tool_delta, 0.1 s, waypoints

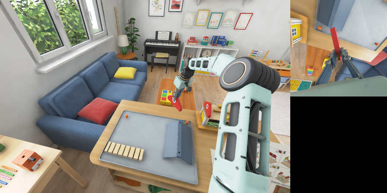R 224 534 647, -9 98 18, -92 -1 -40, 17. Base. Camera 811, 0 63 77, 100 0 0

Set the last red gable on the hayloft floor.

R514453476503500517492 B500500500
